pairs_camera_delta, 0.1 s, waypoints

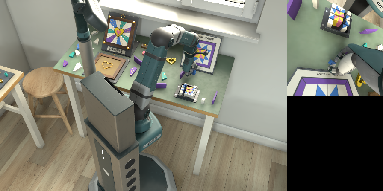R 289 -147 1860, 47 23 85, -61 78 12, 2, tips 19 32 123, 19 58 108, 6 40 64. Base. Camera 2108, 0 -66 -75

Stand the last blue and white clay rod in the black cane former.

position x=+0 y=+0 z=+1 rotation rx=+0.1 ry=+0.2 rz=+0.1 grip=-1 thumb thumb_x=+1 thumb_y=+5 thumb_z=-1 index index_x=+0 index_y=-1 index_z=-1 middle middle_x=+0 middle_y=+0 middle_z=+0
